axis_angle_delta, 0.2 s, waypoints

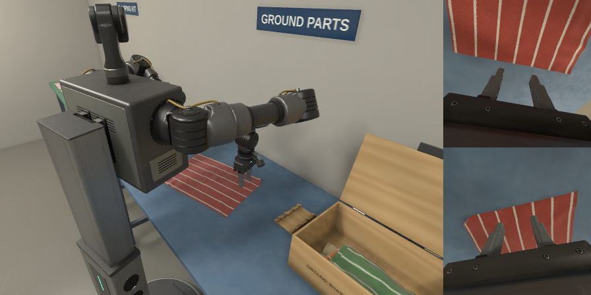R 432 -197 95, 0 0 -100, -100 0 0, 48. L 431 217 96, 1 0 -100, -100 0 -1, 48. Base. Camera -370 -711 803, 68 54 -49, 62 -79 -1

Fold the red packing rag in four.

right position: 0.6 0.1 -2.6; rotation: 0.76 -0.46 -0.46 0.1
left position: 0.6 -0.2 -2.7; rotation: -0.26 -0.72 0.65 0.1
